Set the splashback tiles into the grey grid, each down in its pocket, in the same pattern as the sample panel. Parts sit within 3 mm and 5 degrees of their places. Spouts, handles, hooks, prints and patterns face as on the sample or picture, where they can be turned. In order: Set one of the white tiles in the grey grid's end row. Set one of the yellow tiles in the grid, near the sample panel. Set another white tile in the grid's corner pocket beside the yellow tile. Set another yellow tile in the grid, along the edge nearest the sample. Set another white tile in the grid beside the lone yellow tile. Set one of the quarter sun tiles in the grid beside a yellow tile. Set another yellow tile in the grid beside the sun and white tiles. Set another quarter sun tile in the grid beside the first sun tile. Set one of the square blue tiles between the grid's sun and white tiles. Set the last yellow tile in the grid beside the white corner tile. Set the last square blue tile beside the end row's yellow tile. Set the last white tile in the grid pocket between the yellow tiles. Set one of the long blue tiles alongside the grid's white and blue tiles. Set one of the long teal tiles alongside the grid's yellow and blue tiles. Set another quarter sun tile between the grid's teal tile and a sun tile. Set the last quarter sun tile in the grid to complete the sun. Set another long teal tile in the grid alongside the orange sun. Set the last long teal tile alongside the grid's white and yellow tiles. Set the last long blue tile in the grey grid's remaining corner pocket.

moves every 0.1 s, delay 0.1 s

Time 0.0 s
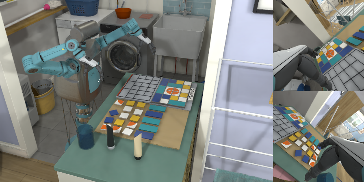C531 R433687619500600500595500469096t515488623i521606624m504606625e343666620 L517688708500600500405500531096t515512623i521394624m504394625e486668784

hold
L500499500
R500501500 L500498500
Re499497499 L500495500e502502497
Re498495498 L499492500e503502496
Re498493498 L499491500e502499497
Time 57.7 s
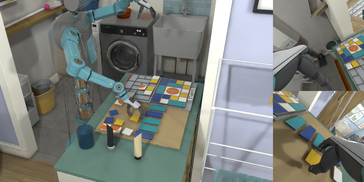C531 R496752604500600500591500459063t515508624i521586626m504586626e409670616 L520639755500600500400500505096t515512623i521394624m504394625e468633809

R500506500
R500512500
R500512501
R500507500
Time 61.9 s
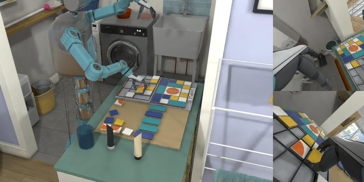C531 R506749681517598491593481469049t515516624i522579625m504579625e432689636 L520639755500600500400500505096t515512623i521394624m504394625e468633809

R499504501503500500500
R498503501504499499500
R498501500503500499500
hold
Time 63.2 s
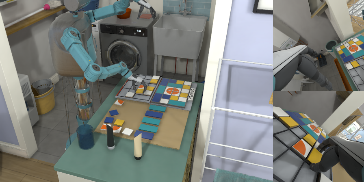C531 R506751682517598495593482469052t514514624i522580626m505581626e430690636 L520638755500600500400500505096t515512623i521394624m504394625e468633809

R500497500t500498500i500503500m500503500
R500491500t500493500i500506500m500506500
R499487499t501490500i500508500m500508500
R494490494500500501500t501492500
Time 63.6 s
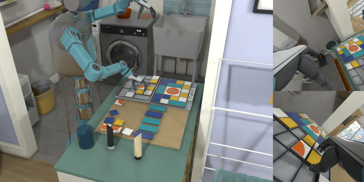C531 R506749682517599495593483469060t514510624i522585626m505585626e431689635 L520639755500600500400500505096t515512623i521394624m504394625e468633809

R488496489501501503500
R478500482501501504500e486489482
R470500474501502504500
R464500468501502505500
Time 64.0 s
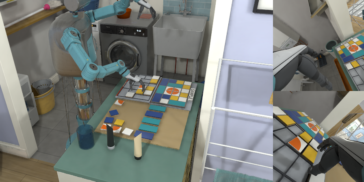C531 R501747678513599496594486468071t515504624i522589626m505590626e427686631 L520639755500600500400500505096t515512623i521394624m504394625e468633809

R461500466502502505500
R459500465502501505500
R459500465501502505500
R463500468501502504500
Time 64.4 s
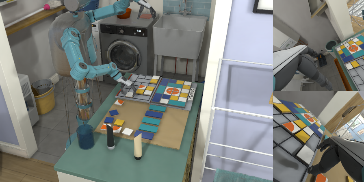C531 R482747663506600498593494465071t515504624i522589626m505590626e413678620 L520638755500600500400500505096t515512623i521394624m504394625e468633809

R468501472501502504500
R476506479501501504500
R484510486
R492511493
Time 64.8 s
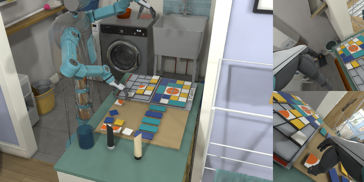C531 R471748653502600500593498463071t515504624i522589626m505590626e401669614 L519638755500600500400500505096t515512623i521394624m504394625e468633809

R498509498500500501500
R500506500
R501504500
hold
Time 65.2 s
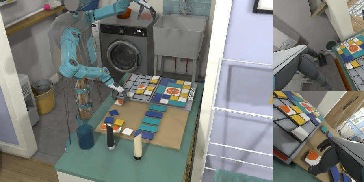C531 R468752651500600500593500463071t515504624i522589626m505590626e400669614 L520639755500600500400500505096t515512623i521394624m504394625e468633809

hold
hold
R500508501t500506500i499495500m500494500
R500515501t500511500i499489500m500489500
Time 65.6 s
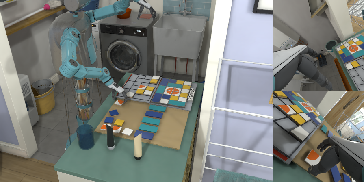C531 R469752651500600500593500463071t515504624i522589626m505590626e400670614 L520638755500600500400500505096t515512623i521394624m504394625e468633809

R500513500t500512500i500489500m500488500
Rt500511500i500489500m500489500
Rt500498500i500495500m500494500
R500499500t500502499i500498499m500499499
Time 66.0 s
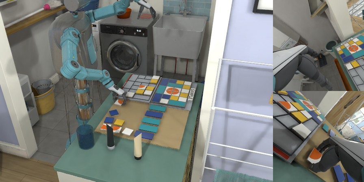C531 R469756651500600500593500463050t515513625i521578626m505578626e401672614 L520639755500600500400500505096t515512623i521394624m504394625e468633809

R500493500t500510499i500496499m500499499
R501486501t501518498i500493499m500498499
R505481508499500499500m500496499
R509480517499499498500t501517498i500489499m500493499
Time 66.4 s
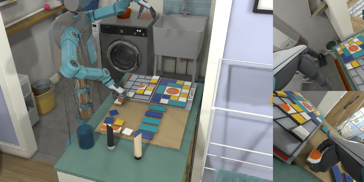C531 R469754652500600500593500463049t515514624i521578625m505578625e401671614 L520639755500600500400500505096t515512623i521394624m504394625e468633809

R516482530498499496500e521511508
R522486541497499496500
R527491550497498495500i499489498
R529497555497498495500
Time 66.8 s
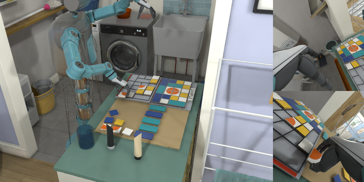C531 R477746665505600496593494464049t515514624i521577626m505578626e408675617 L520638755500600500400500505096t515512623i521394624m504394625e468633809

R530500557497498495500e545532538
R530500556497498495500e544527543
R527499551498499496500
R523500544498499496500
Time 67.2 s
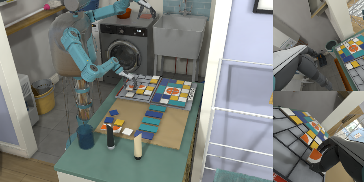C531 R490746688512599492594486467048t515514624i521577625m504578626e427688632 L520639755500600500400500505096t515512623i521394624m504394625e468633809

R517500533498499496500
R511500522499499497500
R505503510
R502505503500499499500
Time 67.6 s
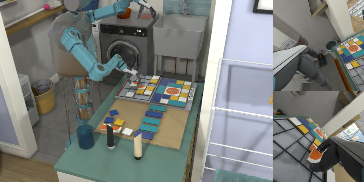C531 R496746699516598490593482468048t515514624i521577625m504578626e436694645 L520639755500600500400500505096t515512623i521394624m504394625e468633809

R500506500
R500504500
hold
hold
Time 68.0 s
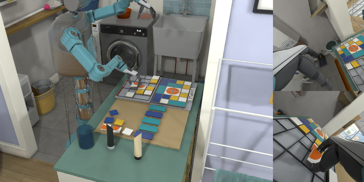C531 R497748700517598490593481469048t515514624i521577625m504578626e436695646 L520639755500600500400500505096t515512623i521394624m504394625e468633809

hold
R500504500
R501507500
R501508500
R500507501
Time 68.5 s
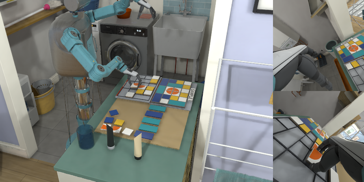C531 R497749700517598490593481469048t515514624i521577625m504578626e436696646 L520639755500600500400500505096t515512623i521394624m504394625e468633809

R499505501502500499500e499499499
R498503501504500499500
hold
hold
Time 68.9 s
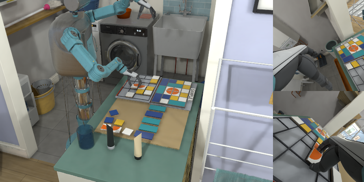C531 R497751701518598493593481469048t515514624i521577625m504578626e435696646 L520638755500600500400500505096t515512623i521394624m504394625e468633809

hold
hold
hold
Rt501513498i500492499m500495499
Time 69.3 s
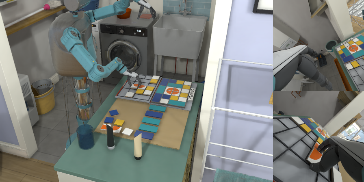C531 R497751701518598494593481469048t515514624i521577625m504578626e435696645 L520639755500600500400500505096t515512623i521394624m504394625e468633809

Rt500505500i500497500m500498500
R501501500501500501500t500499500i500501500m500501500
R501500500t500499500i500501500m500501500
R500499499t500499500i500502500m500502500
R500497499t500498500i500502500m500503500
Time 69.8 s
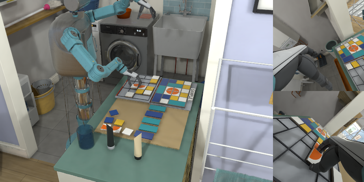C531 R497751701517598495593482469052t515512624i521579625m504579626e435695645 L520638755500600500400500505096t515512623i521394624m504394625e468633809

R500491500t500495500i500505500m500506500
R500486499t500495500i500506500m500506500
R496489491500505500500t500497500
R491496480500510500500
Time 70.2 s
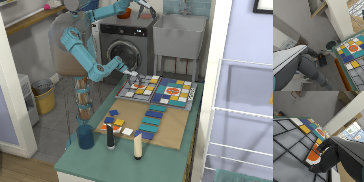C531 R497748701517598495593482469061t515508624i521583626m504584626e435694644 L520639755500600500400500505096t515512623i521394624m504394625e468633809

R484500467500516500500
R478500454500520500500e483497480
R474500444499523500500e478493474
R472500438499523500500e473490471
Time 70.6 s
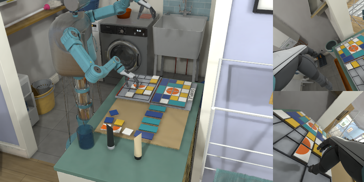C531 R490747688516598492585482450063t515507624i521585625m504586626e430694639 L520639755500600500400500505096t515512623i521394624m504394625e468633809

R470500436499523500500e470486470
R470501436499523500500e469483470
R470500436499523500500e469480473
R470500436499523500500e469478475
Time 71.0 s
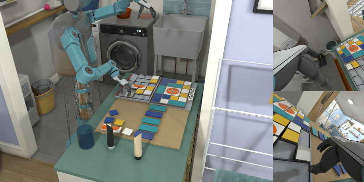C531 R478747662513598486564481425063t515507624i521586625m504586626e418688627 L520638755500600500400500505096t515512623i521394624m504394625e468633809

R470500436499522500500e471475477
R471501436499522500500
R471500435499523500500
R471500435500523500500
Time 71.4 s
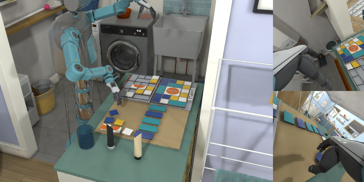C531 R466747638508598483540481411063t515507624i521586625m504586626e405678617 L520639755500600500400500505096t515512623i521394624m504394625e468634809

R470500436500522500500
R471500437499522501500
R474499442499522501500
R477500450499520500500
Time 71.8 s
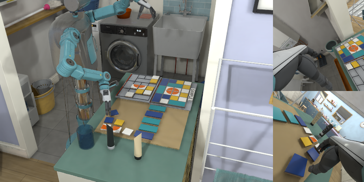C531 R452747608501598481506481402063t515507624i521586625m504586626e395667613 L520638755500600500400500505096t515512623i521394624m504394625e468634809

R483500463499516500500
R489500476499512500500
R495503488
R498505496500502500500
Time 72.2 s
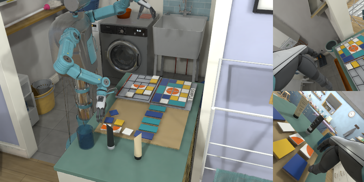C531 R444747592497598480482480404063t515507624i521586625m504586626e393663612 L520639755500600500400500505096t515512623i521394624m504394625e468634809

R500506500
R500504500
hold
hold
